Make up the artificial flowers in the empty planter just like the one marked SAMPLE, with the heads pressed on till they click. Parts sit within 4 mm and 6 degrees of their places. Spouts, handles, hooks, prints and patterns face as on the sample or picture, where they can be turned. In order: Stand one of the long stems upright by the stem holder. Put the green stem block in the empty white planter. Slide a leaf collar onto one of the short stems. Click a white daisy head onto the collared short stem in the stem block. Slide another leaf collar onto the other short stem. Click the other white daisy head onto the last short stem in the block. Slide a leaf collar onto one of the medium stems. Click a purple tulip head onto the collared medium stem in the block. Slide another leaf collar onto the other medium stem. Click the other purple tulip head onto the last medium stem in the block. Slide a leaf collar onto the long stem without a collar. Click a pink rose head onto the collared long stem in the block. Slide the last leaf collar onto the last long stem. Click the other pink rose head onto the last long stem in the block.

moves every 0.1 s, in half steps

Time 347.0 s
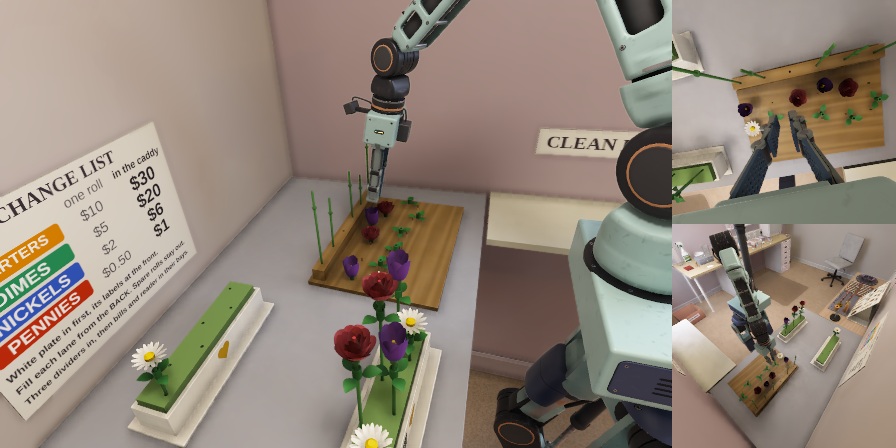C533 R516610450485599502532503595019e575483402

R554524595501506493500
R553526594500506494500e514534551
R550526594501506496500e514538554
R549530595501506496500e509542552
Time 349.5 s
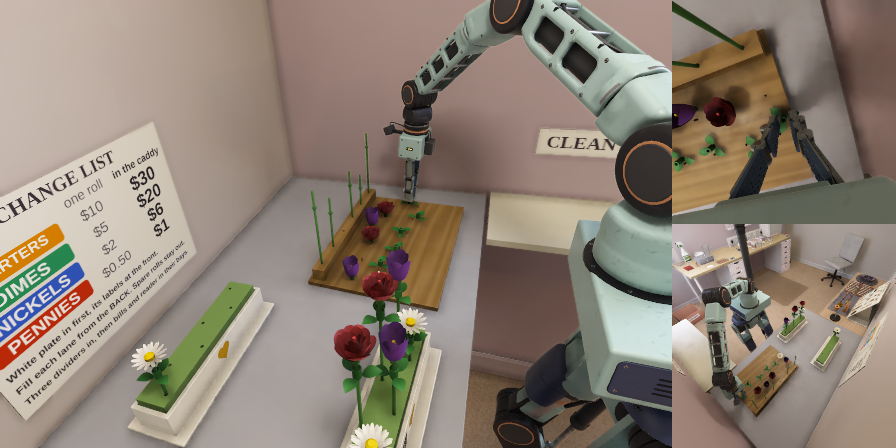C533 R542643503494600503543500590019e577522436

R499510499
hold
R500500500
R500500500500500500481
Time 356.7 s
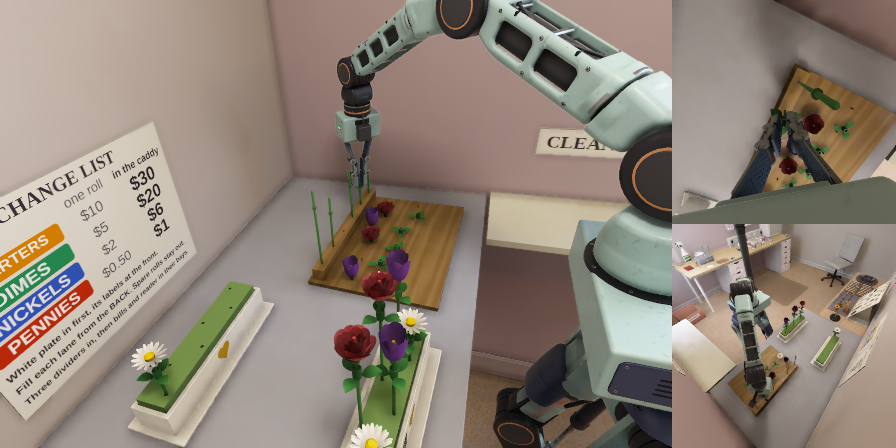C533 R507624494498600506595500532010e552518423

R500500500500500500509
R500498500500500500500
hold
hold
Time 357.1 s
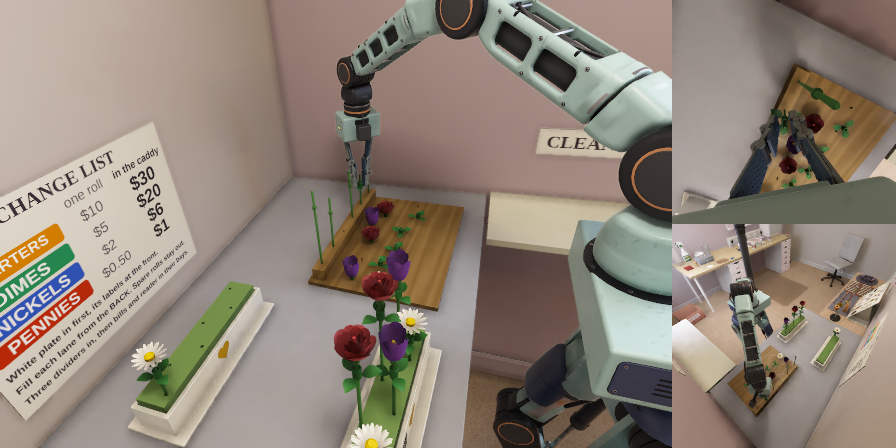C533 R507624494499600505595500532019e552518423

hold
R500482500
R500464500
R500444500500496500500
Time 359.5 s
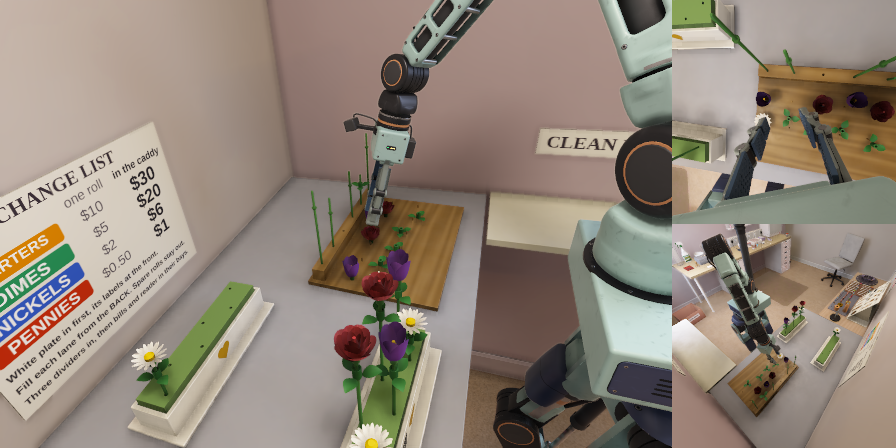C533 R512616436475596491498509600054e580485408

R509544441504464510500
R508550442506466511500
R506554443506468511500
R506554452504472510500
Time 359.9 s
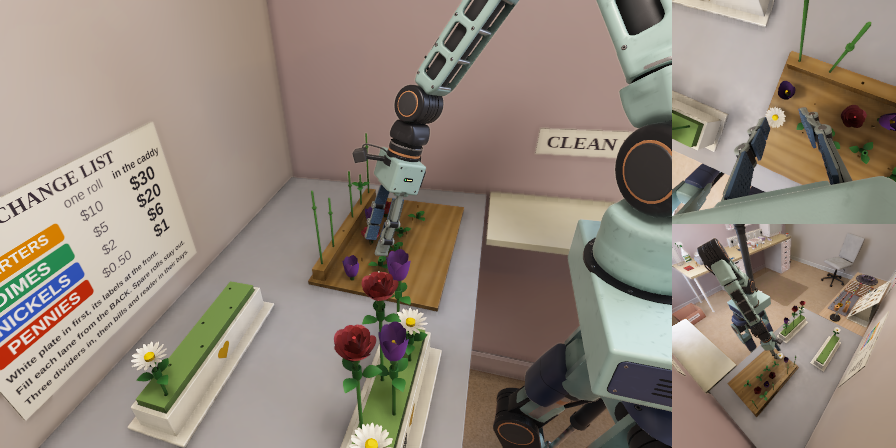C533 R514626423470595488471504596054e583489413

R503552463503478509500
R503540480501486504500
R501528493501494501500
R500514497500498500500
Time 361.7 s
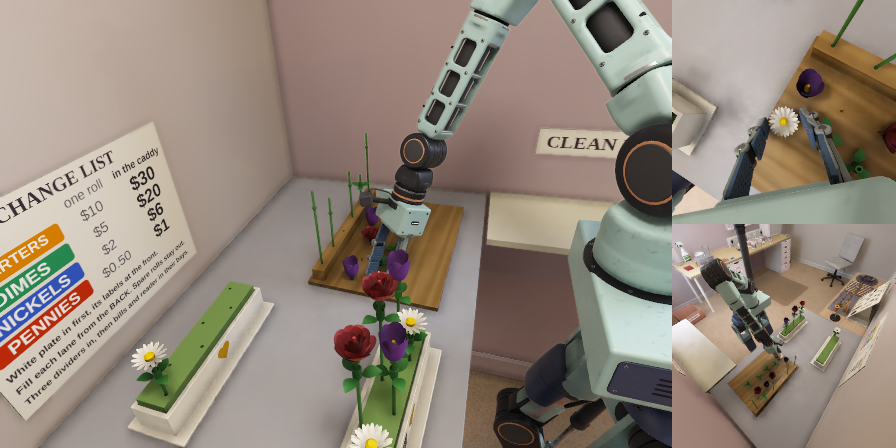C533 R514644417468593485460501592054e577501423

R500500500
hold
hold
hold
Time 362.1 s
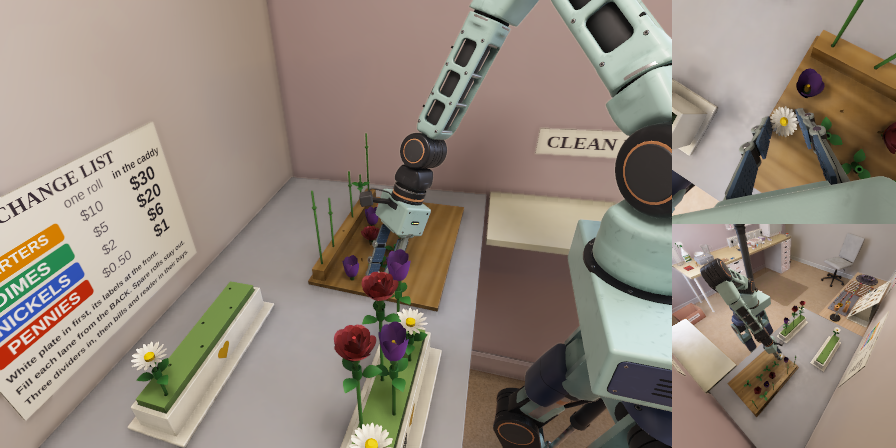C533 R514644417468593485460501592042e577501424

hold
hold
hold
hold
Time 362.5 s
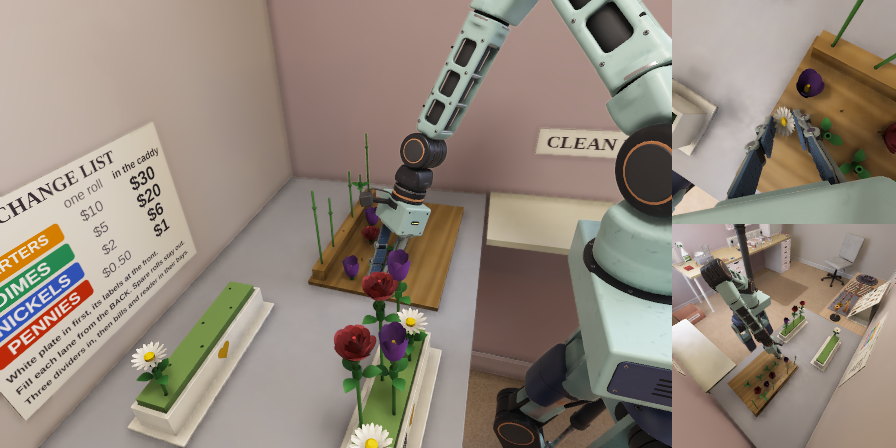C533 R514644417468593485460501592032e577501423

R500482500
R500460503500502500500
R497436517501510499500
R495422535500518497500
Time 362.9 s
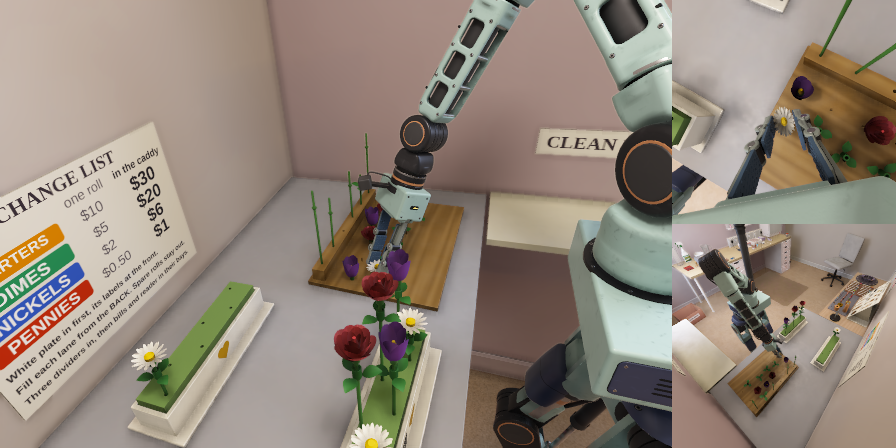C533 R513634420468594488465500594032e580495419

R494418557500522497500
R494422576500526497500
R491432585499530499500
R489438595499534499500
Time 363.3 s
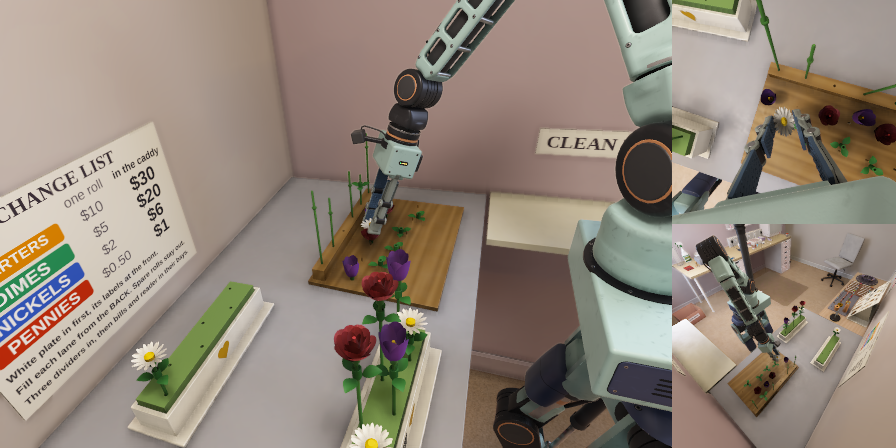C533 R512618436468594494485502599032e585487411

R492448598501536499500
R491452602501536499500
R489458603503536500500
R489462606501536501500
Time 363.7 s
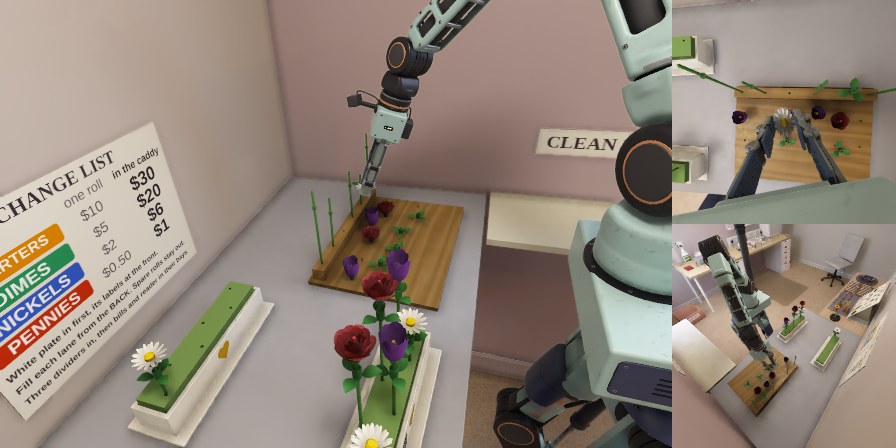C533 R510608459468595503512501599032e583486409

R489468606503534503500
R492474609503534503500
R491482607503530503500
R492494603503526503500
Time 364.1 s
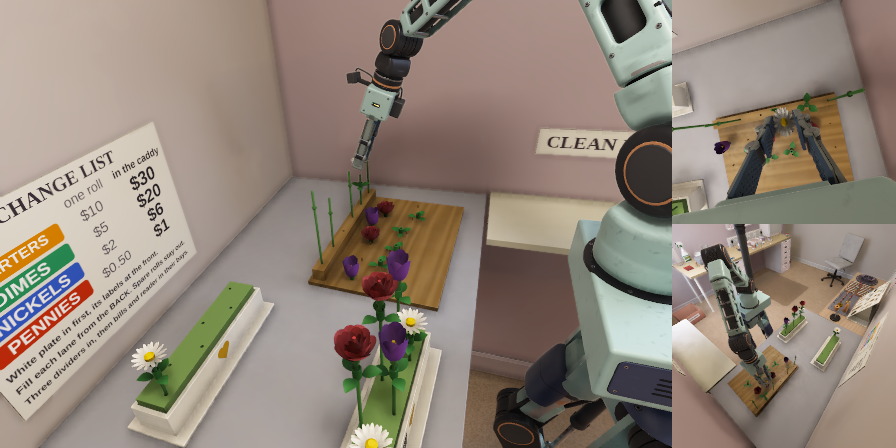C533 R509603482468594511535501594032e579491414

R492512586503522503500
R495526561501516501500
R497530531501508501500
R498528510
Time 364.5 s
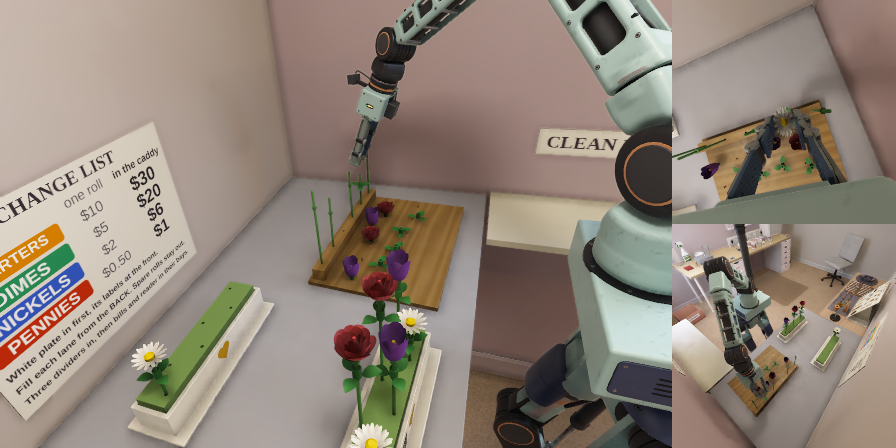C533 R508608493468594514544501590032e575499421

R500516500
hold
hold
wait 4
R500502500
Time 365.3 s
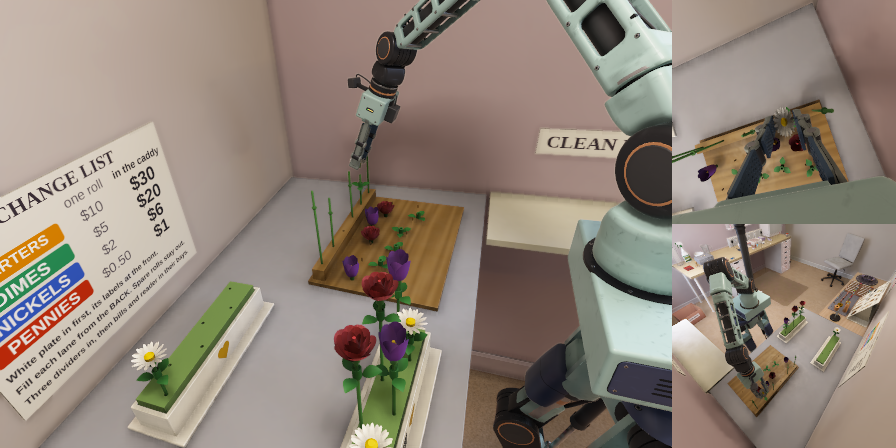C533 R508609493468594515544501590032e575499421

R500504500
R503508500
R503508500
R501508501
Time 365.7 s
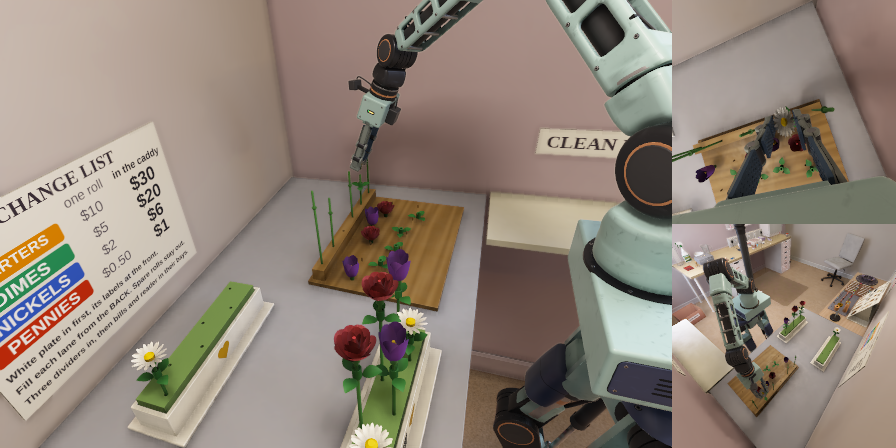C533 R508611493468594515544501590032e575500422

R500508500
R500508500
R501508499
R501508499
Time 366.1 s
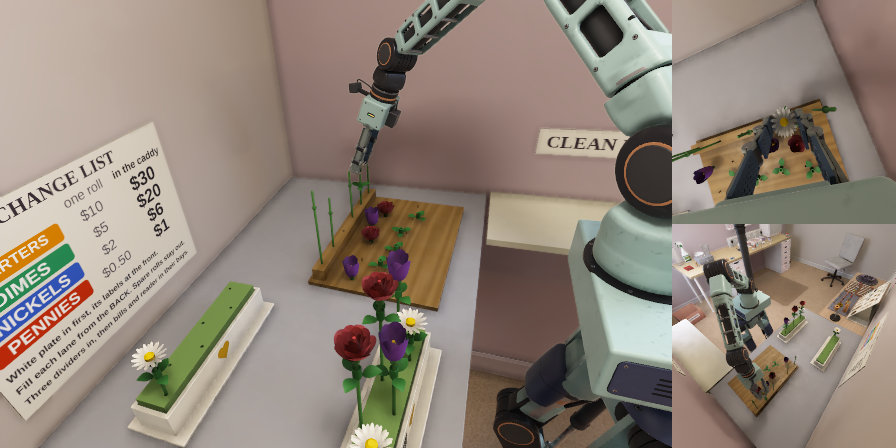C533 R508612493468594515544501590040e575501422

R501508501
R500510500
R500510500
R500510500
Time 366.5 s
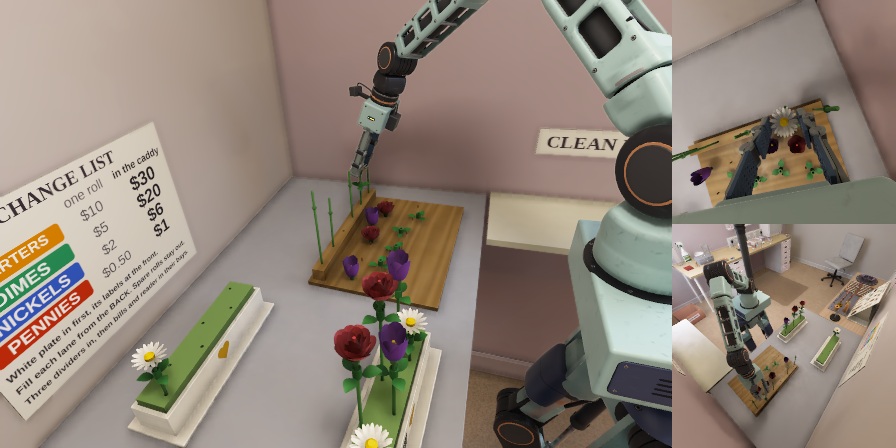C533 R508614493468594515544501590044e575501423

R500510500
R500510500
R500512500
R500512500
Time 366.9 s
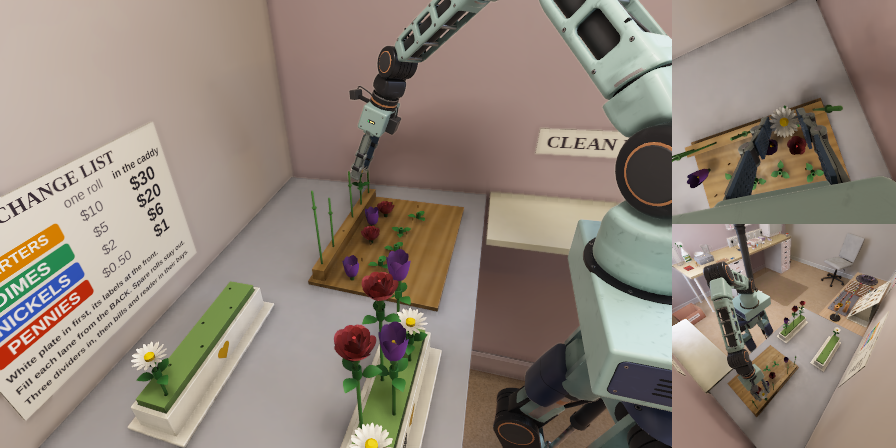C533 R508616493468594515544501590046e574502424

R499512499
R499514499
R497514500
R500514500
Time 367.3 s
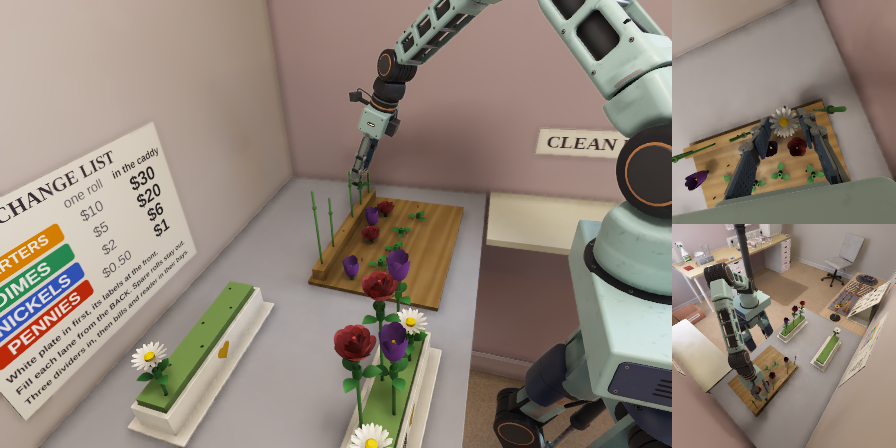C533 R508617494468593515544500590046e574503424

hold
hold
hold
R500490500
R500466500500500500500
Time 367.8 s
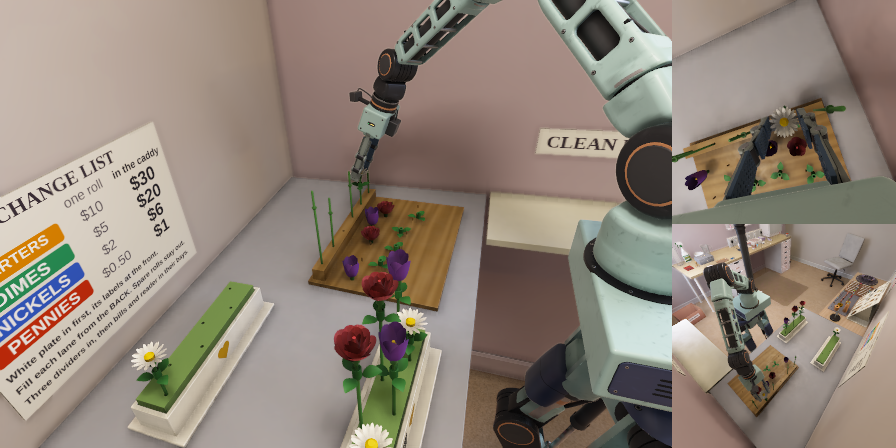C533 R508617493468594515544501590046e574503424

R497442500
R493432496
R472430483
R449432466500502500500
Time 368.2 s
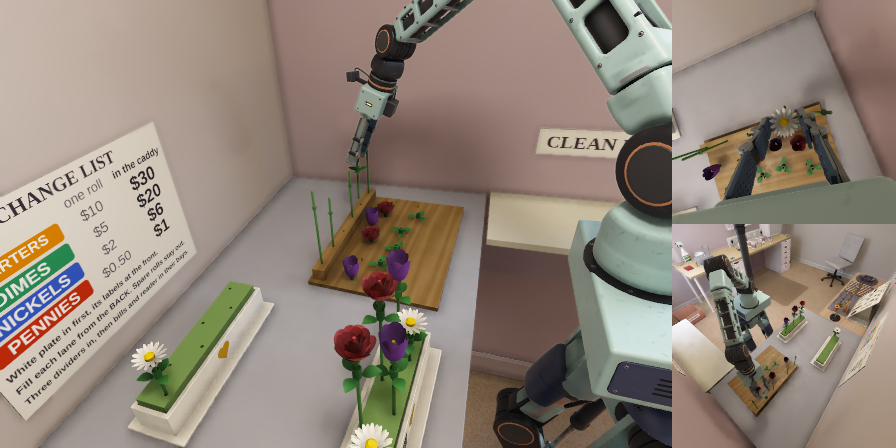C533 R506604492467593515544501590046e574497419

R431440450
R426454438500502500500
R424466434500502500500
R424472429500502500500
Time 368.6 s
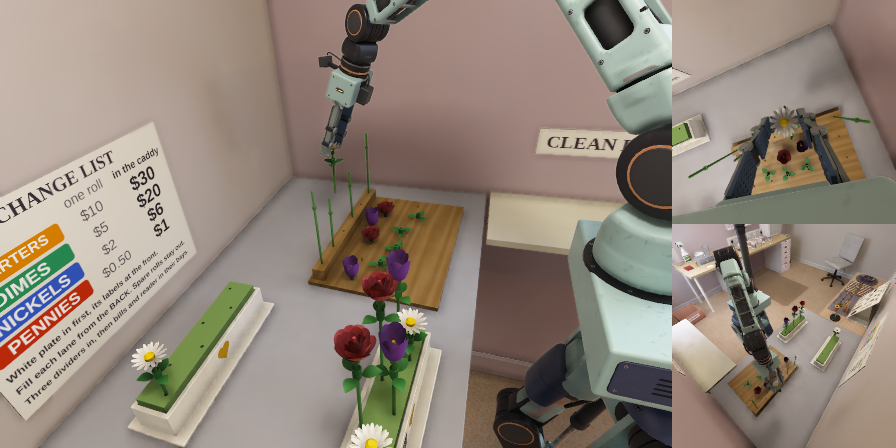C533 R490593480468593517546500589046e567491410

R426478424500502500500
R429480422500502500500
R434486419500502500500
R436488417499504501500e473492464
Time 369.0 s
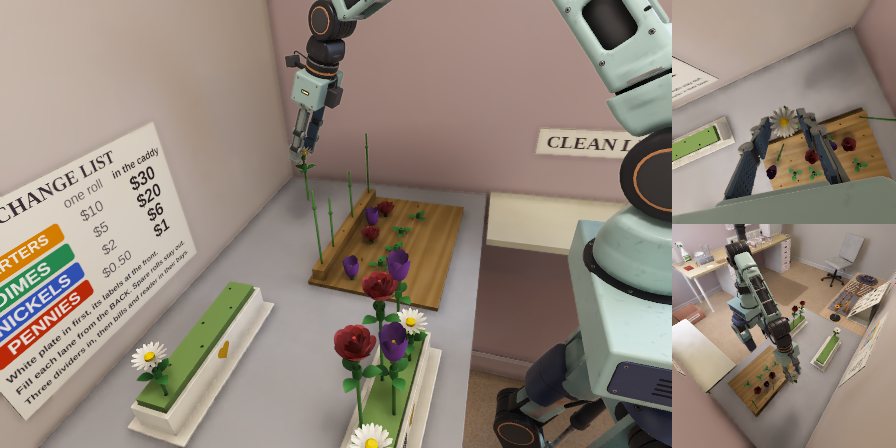C533 R474589463468593517547500588046e559489400

R436490412e473492462
R440492413500502500500e471494459
R443494408500502500500e471494456
R447496406500504500500e474496456
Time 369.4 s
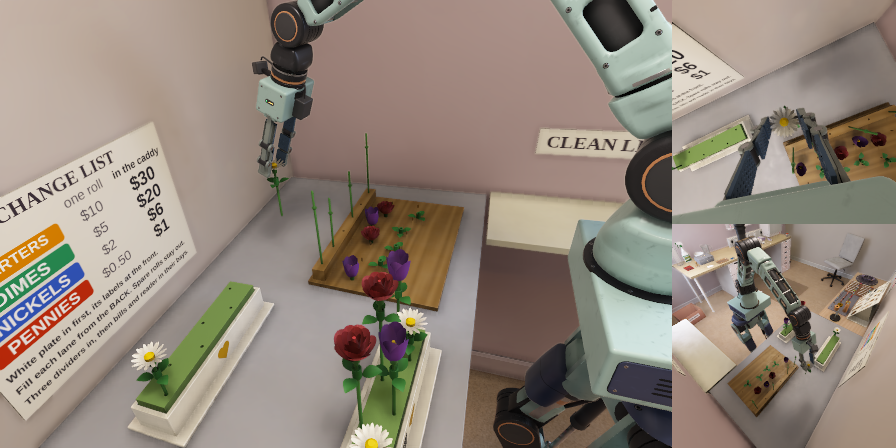C533 R460587444469593518549500587046e553487391

R451498408
R453502403500502500500
R456504401
R460506402500502500500
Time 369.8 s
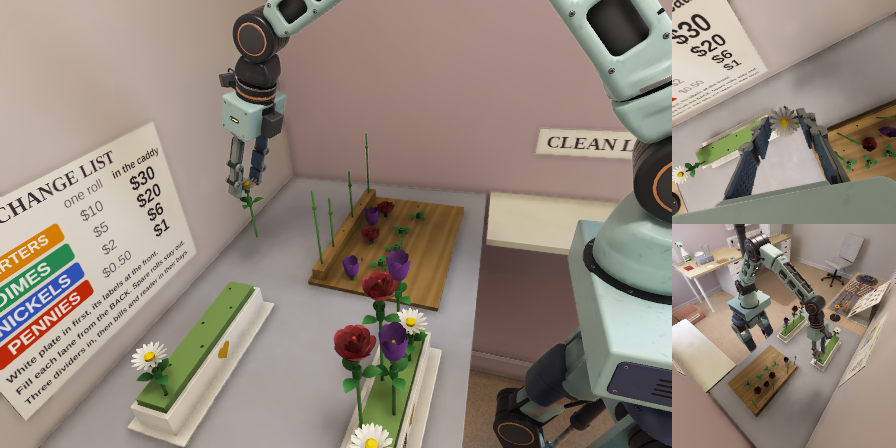C533 R450587424469593519551499586046e547487382

R464510398
R468516399499502501500
R474522402499502501500
R480528408500502500500
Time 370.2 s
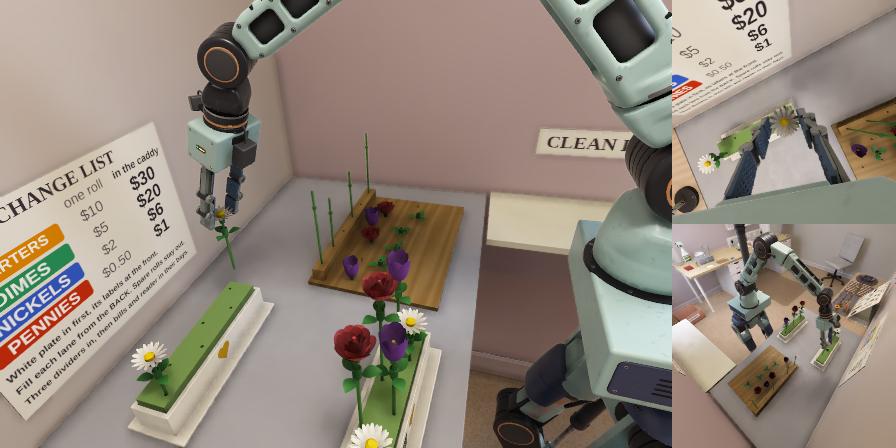C533 R442590402469593519553500585046e542488372

R486538432
R495546460
R499542484
R500528497
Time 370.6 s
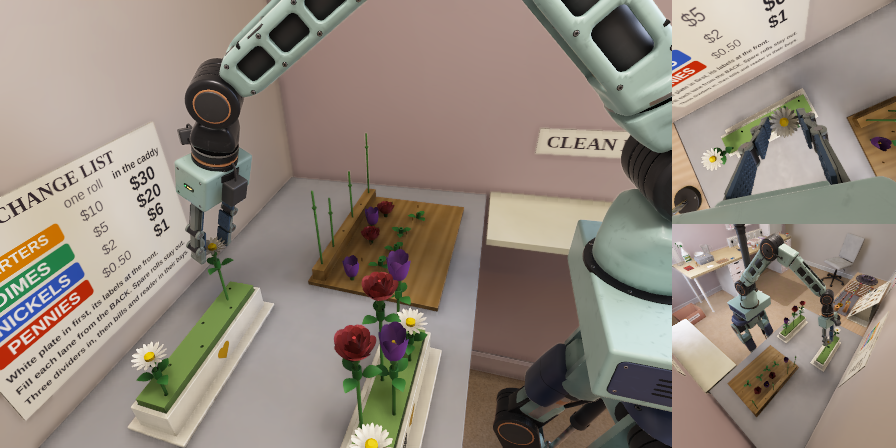C533 R440599392469593520553500585046e538490367

R500516500
hold
hold
hold
hold
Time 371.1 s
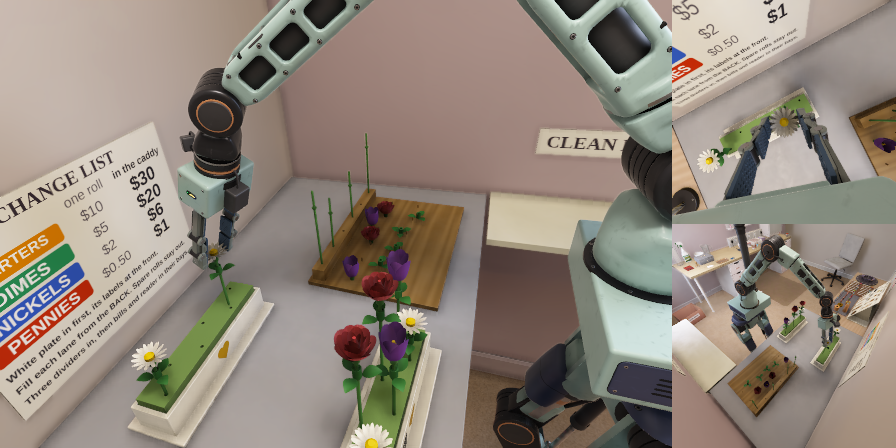C533 R440601392469593519553500585046e537491367

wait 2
R499502501
R499506501500500497500
R497508503501500496500
R496508501
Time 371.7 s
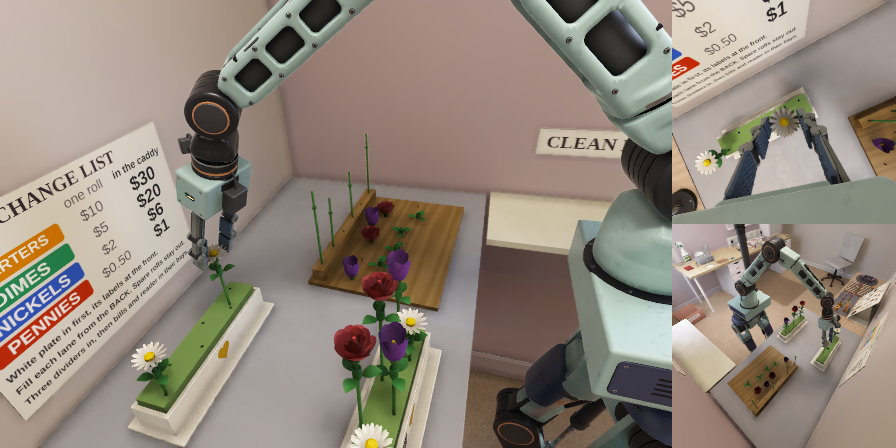C533 R440602392471594520553499585046e536492367

R497510500
R500510500
R501510501
R500510500
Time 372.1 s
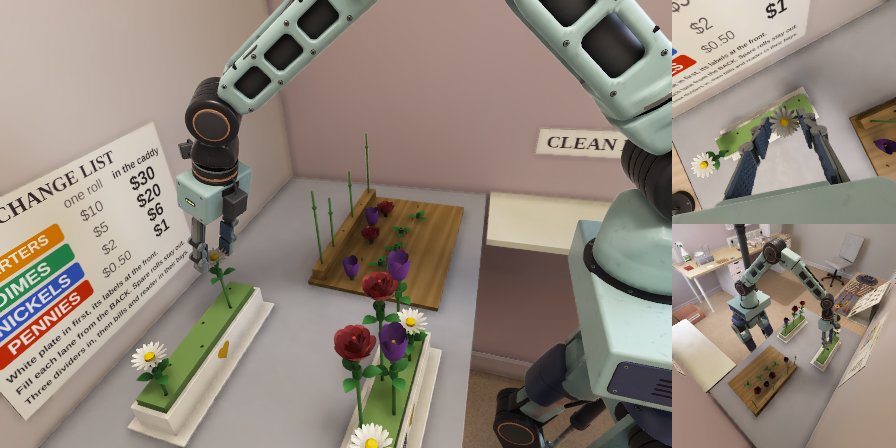C533 R440604392471594520553498585046e535493367

R500510500
R500510500
R501510501
R501510501
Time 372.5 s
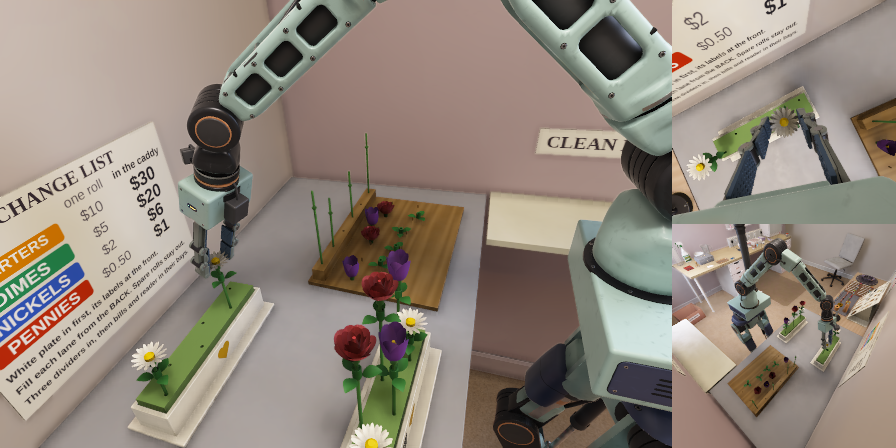C533 R440606392471594520553498585046e534494367

R501510501
R500510500
R500510500
R501510501
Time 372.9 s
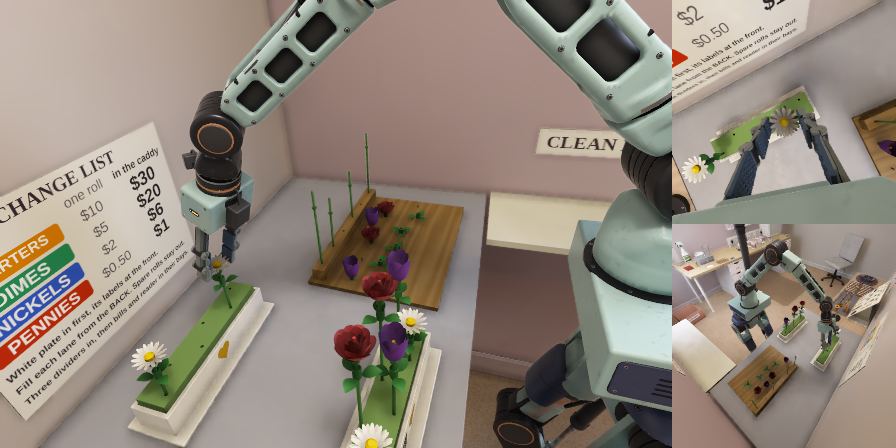C533 R440609392471594520553498585046e533495367

R501510501
R500510500
R500510500
R500510500
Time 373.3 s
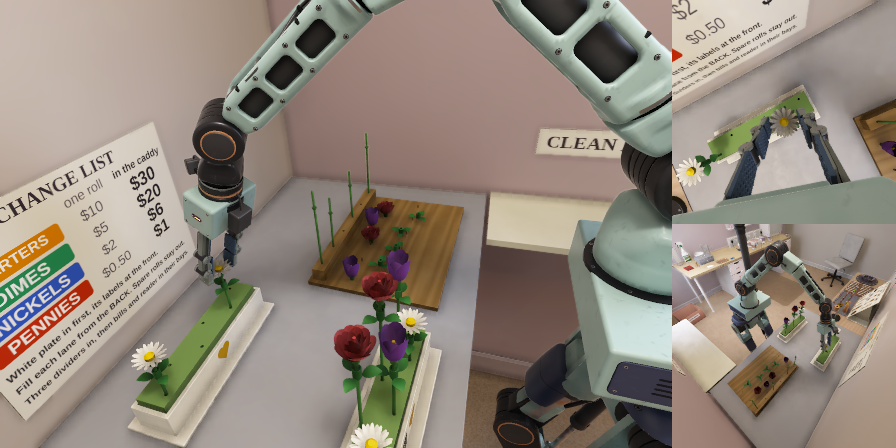C533 R440611392471594520553498585046e532496367

R500510500
R500510500
R503510500
R503510500
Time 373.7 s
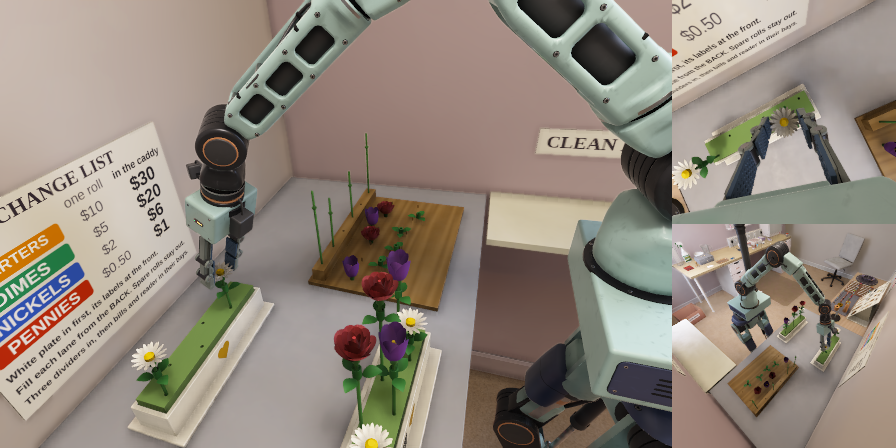C533 R440613392471594520553499585046e532496367

R501508501
hold
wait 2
R503502500499500499500
R503500500497500500510
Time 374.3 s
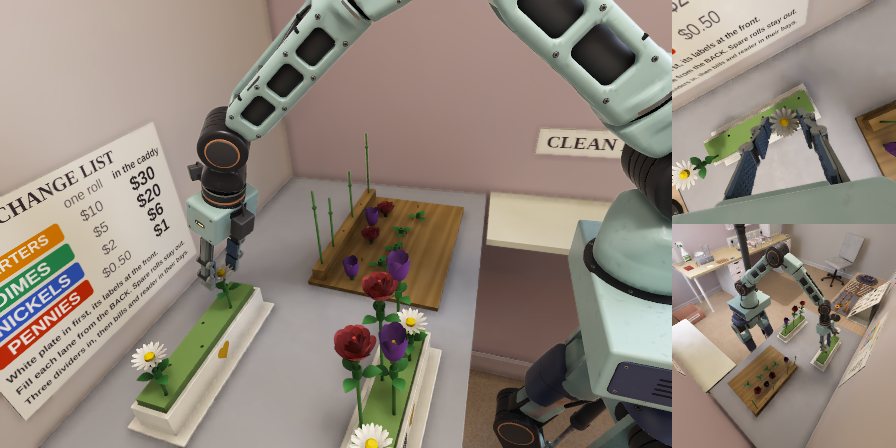C533 R441614393471594520553499585046e531497367

R501500501499500501508
hold
hold
hold
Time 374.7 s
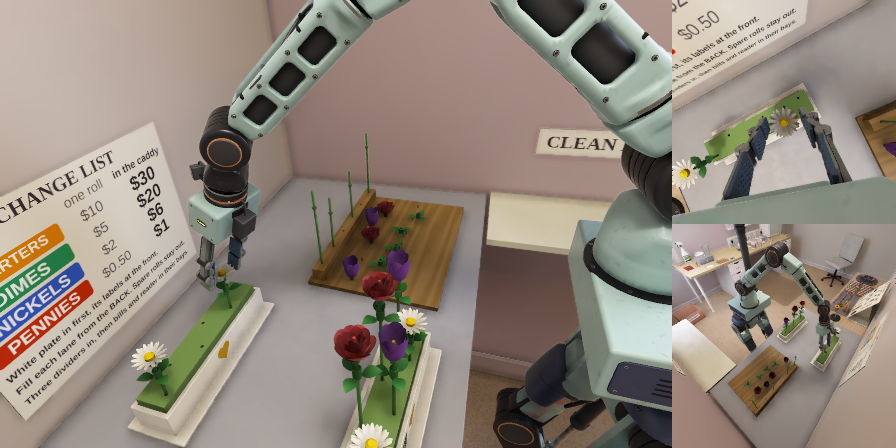C533 R441614393470594519553500585054e532496368

hold
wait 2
R500484500
R504468501500500500465
R521458513499498499500
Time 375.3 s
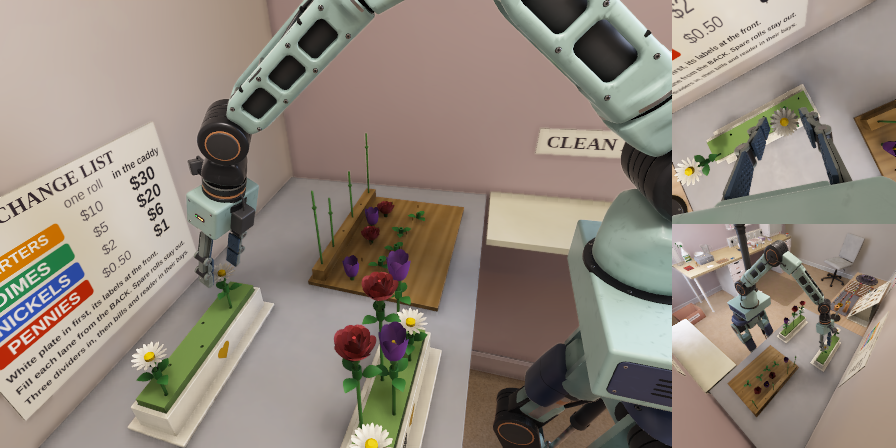C533 R441610393470594519553500585054e533495367

R544460527499496496500
R567476543497496491500
R583496550496496490500
R590512555494494489500
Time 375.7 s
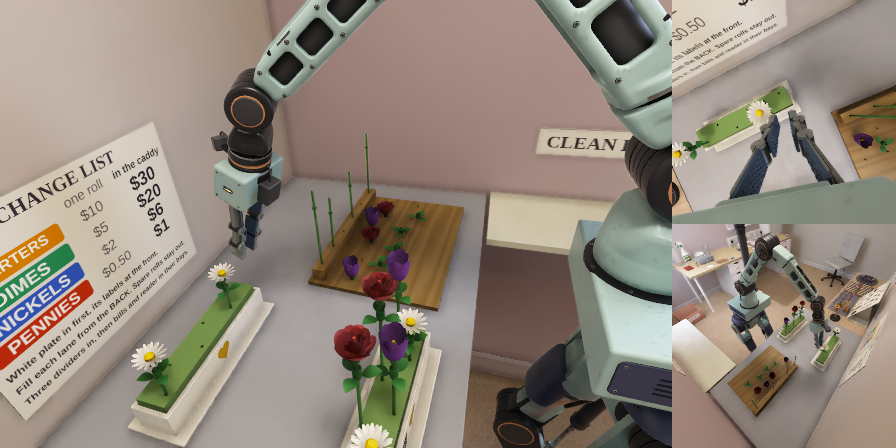C533 R455605401474595516550499586019e543488373

R590518555494494489500
R587522555496494487500
R587526552494492486500
R587530552494492486500
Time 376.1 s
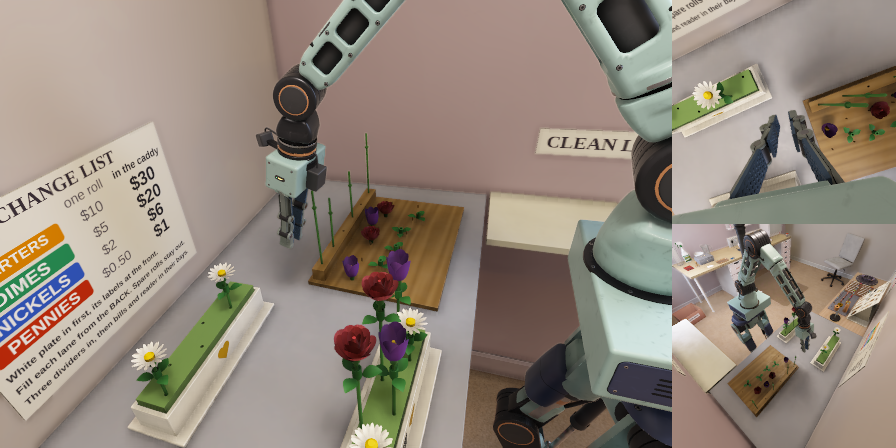C533 R474610412482598511545498589019e550485381

R587532555494492486500
R586536553493494487500
R586540553493494487500e522510551
R584542552494492489500
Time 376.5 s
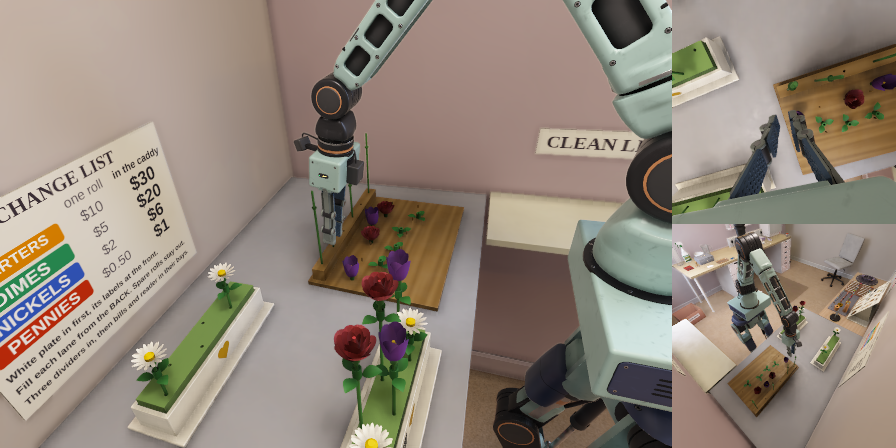C533 R493617423490599506541499591019e556485391

R583544550494492489500
R577548547494494489500
R570554543496496490500
R553552534499496493500
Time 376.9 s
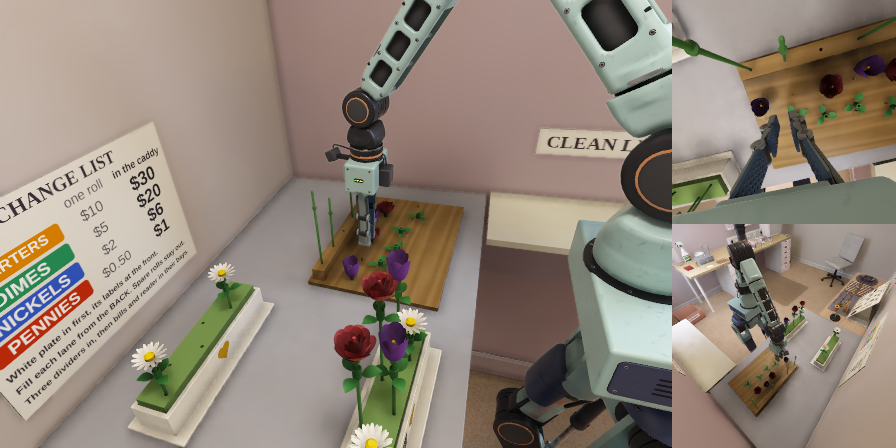C533 R510628433498600501536500593019e558490401

R537546523499498496500
R518536510499498496500
R507526504
R501512501
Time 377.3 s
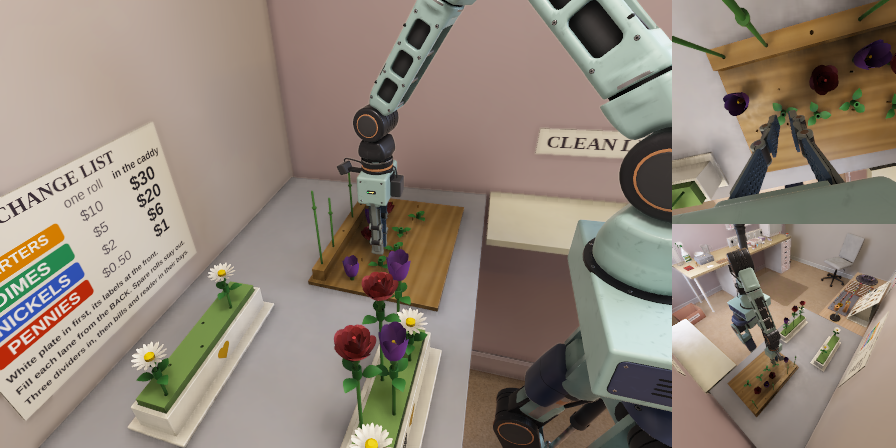C533 R515636436500600500534500594019e557494406

hold
R500500500
hold
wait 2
R500510497
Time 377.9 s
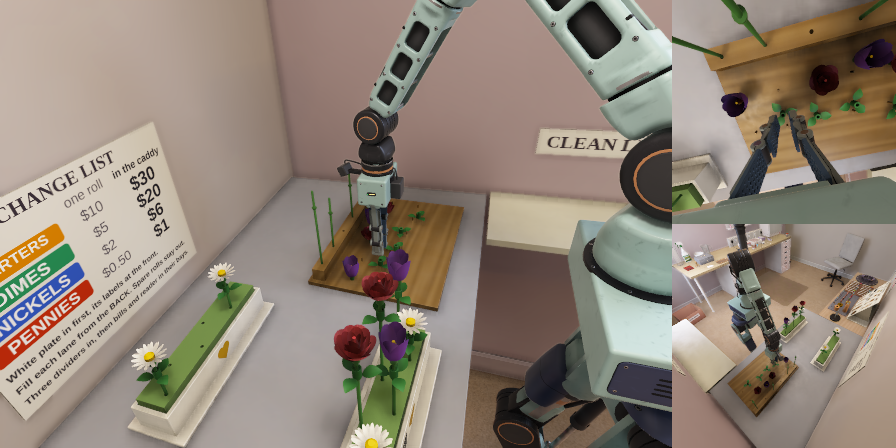C533 R515636436500600500534500594019e557495406

R501522496
R500530497
R499530499
R500526500
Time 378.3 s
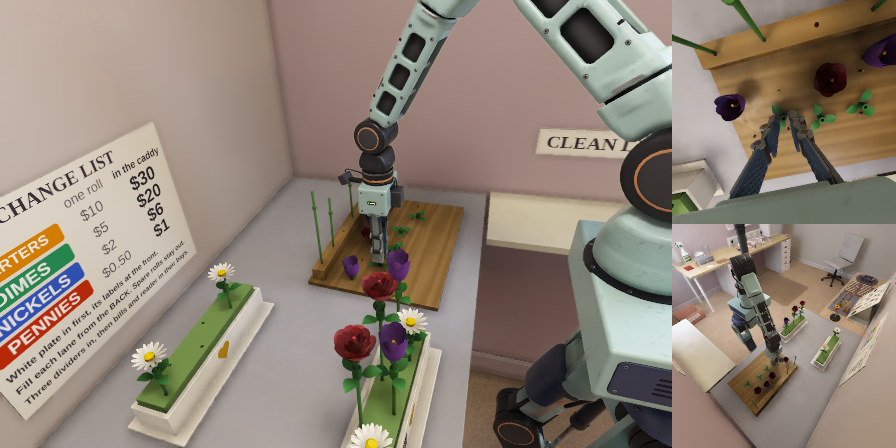C533 R515642435501600500534500594019e554498408

R500518500
R500510500
hold
hold
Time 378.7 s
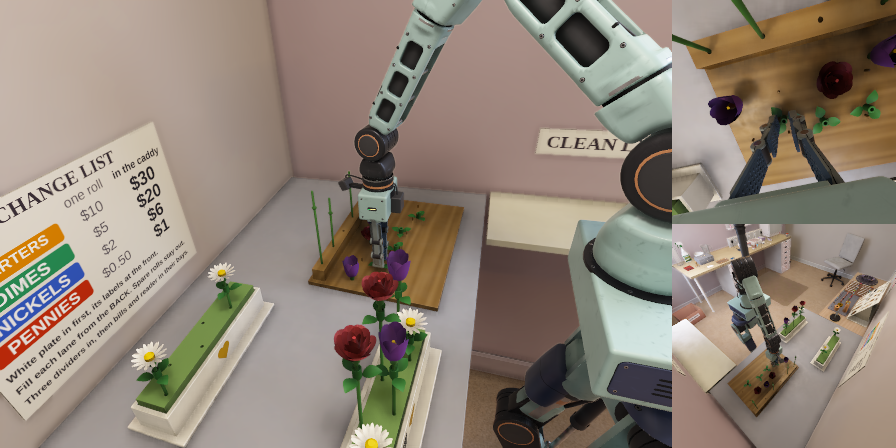C533 R515644435500600500534500594019e553499409

R500500500500500500490
R500500500500500500490
R500500500500500500490
R500500500500500500487
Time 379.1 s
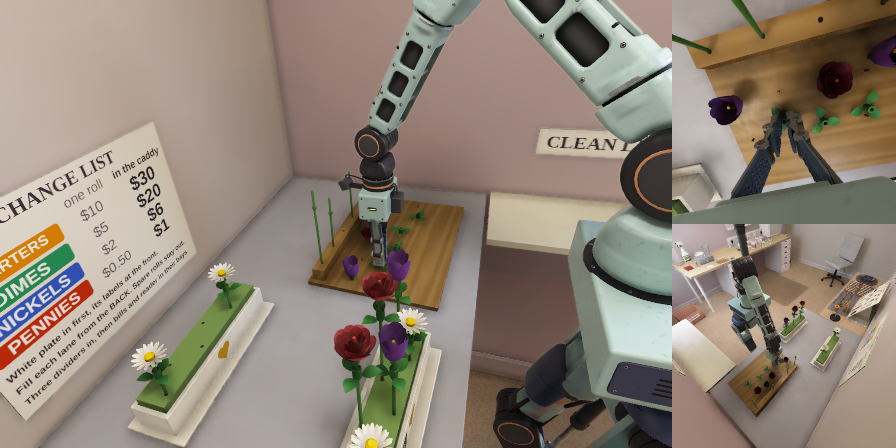C533 R515644435500600500534500594011e553499409

hold
hold
hold
hold
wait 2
